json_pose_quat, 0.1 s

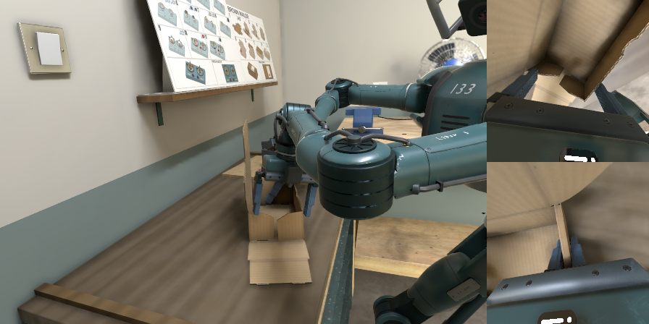R 518 -114 826, 53 5 -85, 19 -98 7, 13. L 457 73 872, 17 6 -98, -91 -38 -18, 110. Base. Camera 374 729 1165, 24 -94 -26, -97 -23 -7
{"right": {"position": [0.518, -0.114, 0.826], "rotation": [0.005, 0.955, 0.101, 0.278], "gripper": 0.013}, "left": {"position": [0.457, 0.073, 0.872], "rotation": [0.073, -0.830, 0.550, -0.054], "gripper": 0.110}, "base": [0.000, 0.000, 0.000]}

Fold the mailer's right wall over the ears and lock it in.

{"right": {"position": [0.521, -0.115, 0.824], "rotation": [0.004, 0.955, 0.100, 0.278], "gripper": 0.010}, "left": {"position": [0.460, 0.072, 0.869]}}
